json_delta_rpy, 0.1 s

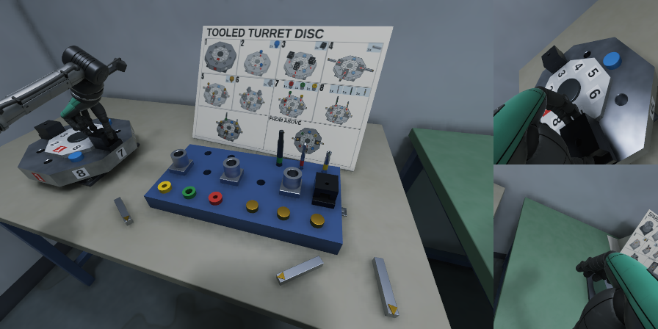R 372 -401 307, 0 1 -100, 90 -43 0, 96, tips 15 -12 123, 21 106 124, 4 106 125, -13 107 122, -28 104 102. L 528 606 74, 1 0 -100, -2 -100 0, 46, tips 15 -15 125, 23 -76 126, 6 -76 125, -10 -43 56, -22 -42 51. Base. Head 17 32. Camera 154 27 382, 72 25 -65, 29 -96 -5

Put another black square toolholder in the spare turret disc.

{"left": {"grip": 0.32}}
